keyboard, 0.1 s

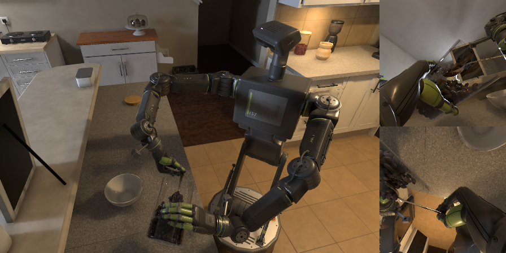R -28 662 600, 92 30 -25, -30 95 3, 0, tips 15 37 124, 24 48 125, 7 49 123, -10 43 56, -22 41 51. L -56 668 422, -96 24 11, 26 95 19, 96, tips 19 14 122, 19 -111 120, 3 -109 124, -13 -109 119, -28 -103 103. Camera 1727, 0 60 80, 100 0 0

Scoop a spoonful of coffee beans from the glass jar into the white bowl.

R> r1 s1 L> x3
